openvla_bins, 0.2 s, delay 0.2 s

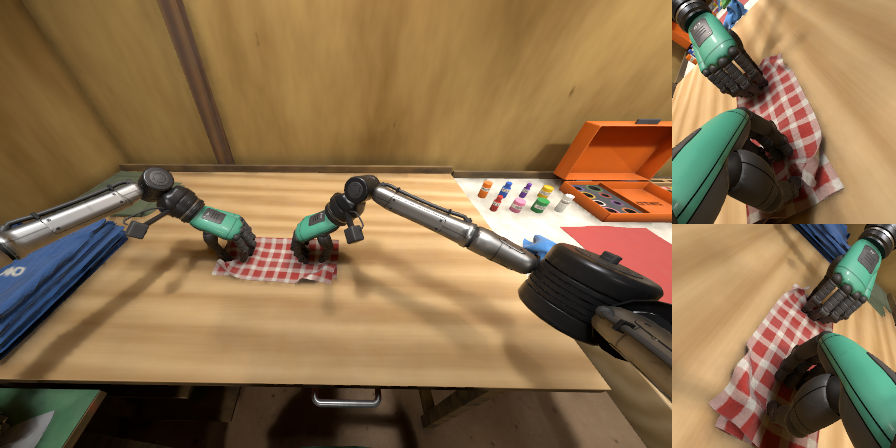R -56 84 547, -2 75 66, -100 -3 1, 23, tips 15 26 124, 21 64 125, 4 64 125, -12 65 121, -28 67 110. L -247 80 552, 2 75 66, -100 0 2, 25, tips 15 -26 124, 21 -65 125, 4 -67 125, -13 -65 121, -28 -67 109. Base. Head 0 32. Camera 1262, 0 -75 -66

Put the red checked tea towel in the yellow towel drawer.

130 128 128 128 128 128 100 128 126 128 128 130 127 128 130 127 128 130 128 128 130 128 126 128 128 128 128 128 108 128 130 128 128 127 128 128 128 128 128 126 128 128 127 128 128 128 128 128 128
